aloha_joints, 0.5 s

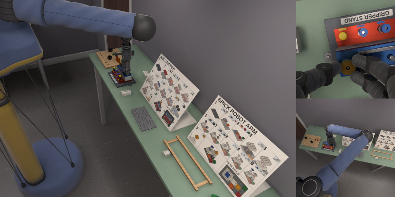R joints 82 51 -104 112 -73 -13 91, 644 -298 99, 0 0 -100, 51 86 0, 15, tips 0 -19 176, 15 19 177, -15 19 177. Torso joints 911. Base. Camera -207 -1364 1004, 54 54 -65, 73 -69 4
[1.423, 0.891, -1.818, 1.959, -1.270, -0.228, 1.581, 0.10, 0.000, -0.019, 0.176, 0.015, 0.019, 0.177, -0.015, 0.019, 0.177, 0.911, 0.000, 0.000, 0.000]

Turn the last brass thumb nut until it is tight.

[1.377, 0.894, -1.757, 1.963, -1.304, -0.250, 2.545, 0.00, 0.000, -0.006, 0.170, 0.015, 0.010, 0.174, -0.015, 0.009, 0.174, 0.913, 0.000, 0.000, 0.000]
